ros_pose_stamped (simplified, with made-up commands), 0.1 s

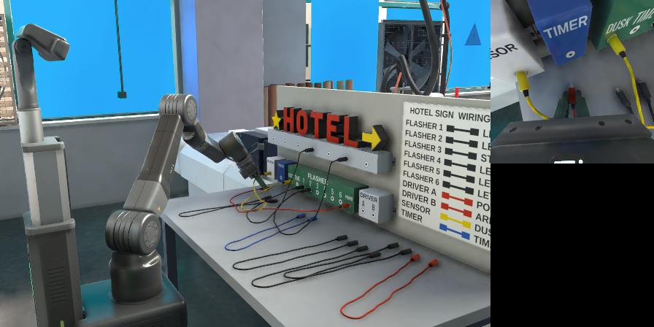R 673 340 885, 55 -17 -82, -31 -95 -1, 12. Base. Camera -210 -1261 1383, 44 87 -21, 89 -45 -2
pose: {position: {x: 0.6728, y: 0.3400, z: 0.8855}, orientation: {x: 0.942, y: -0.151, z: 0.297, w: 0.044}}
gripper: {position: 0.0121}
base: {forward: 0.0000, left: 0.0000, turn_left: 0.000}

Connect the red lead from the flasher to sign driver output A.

pose: {position: {x: 0.6679, y: 0.3403, z: 0.9133}, orientation: {x: 0.942, y: -0.151, z: 0.298, w: 0.044}}
gripper: {position: 0.0001}
